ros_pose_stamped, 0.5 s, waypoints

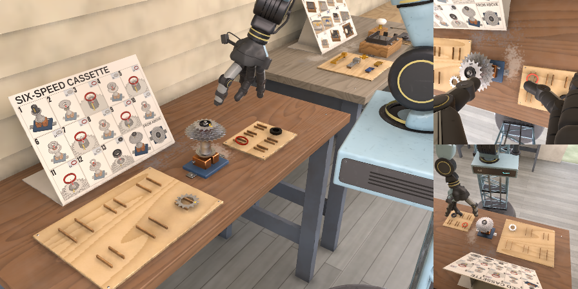R 557 -57 179, 31 23 -92, -7 -96 -26, 81, tips 0 -60 176, 30 122 159, 0 44 175, -30 124 157. Camera 19 995 693, 42 -76 -50, -87 -49 0
pose: {position: {x: 0.5567, y: -0.0573, z: 0.1789}, orientation: {x: -0.979, y: 0.057, z: -0.152, w: 0.124}}
gripper: {position: 0.0812}
thumb: {thumb_x: 0.0000, thumb_y: -0.0603, thumb_z: 0.1757}
index: {index_x: 0.0303, index_y: 0.1220, index_z: 0.1595}
middle: {middle_x: 0.0000, middle_y: 0.0443, middle_z: 0.1750}
ring: {ring_x: -0.0303, ring_y: 0.1245, ring_z: 0.1569}

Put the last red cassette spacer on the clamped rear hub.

pose: {position: {x: 0.5476, y: -0.0988, z: 0.1615}, orientation: {x: -0.977, y: 0.050, z: -0.158, w: 0.136}}
gripper: {position: 0.0540}
thumb: {thumb_x: 0.0000, thumb_y: -0.0416, thumb_z: 0.1649}
index: {index_x: 0.0303, index_y: 0.1249, index_z: 0.1568}
middle: {middle_x: 0.0000, middle_y: 0.0343, middle_z: 0.1602}
ring: {ring_x: -0.0303, ring_y: 0.1251, ring_z: 0.1564}
